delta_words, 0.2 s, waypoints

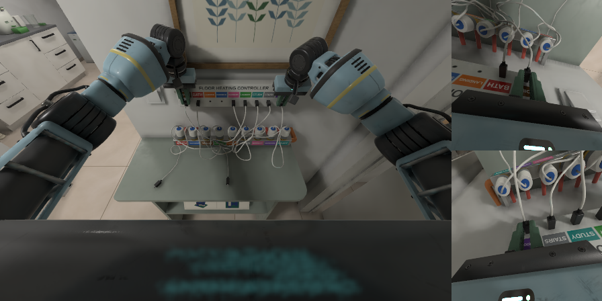R 224 344 534, 1 92 38, -100 1 0, 13. L -161 337 536, 0 99 15, -100 0 0, 13. Base. Head 0 51. Camera 606, 0 77 64, 100 0 0

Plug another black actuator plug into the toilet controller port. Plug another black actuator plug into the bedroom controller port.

R up 1 near 1 tipnear 1 ccw 1 close 13 L near 2 tipaway 3 close 13 B500500499 E500499
